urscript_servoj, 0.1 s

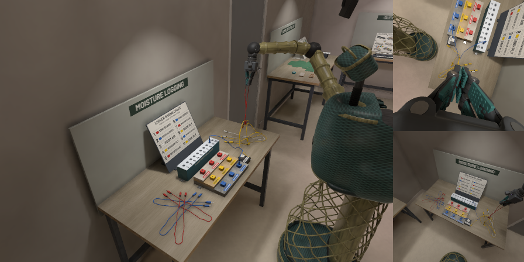R joints 143 51 58 103 130 85 -35, 672 -255 522, 4 22 -97, 98 -19 0, 2. Torso joints 729. Base. Camera 300 1427 1166, 36 -77 -52, -92 -40 -5
servoj([2.4980, 0.8978, 1.0181, 1.8002, 2.2616, 1.4834, -0.6080])
rq_move(250)
set_torso([0.729])
set_base([0.000, 0.000, 0.0000])

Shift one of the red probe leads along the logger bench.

servoj([2.4602, 0.9122, 0.9925, 1.8510, 2.2175, 1.4216, -0.5959])
rq_move(255)
set_base([0.000, 0.000, -0.0010])
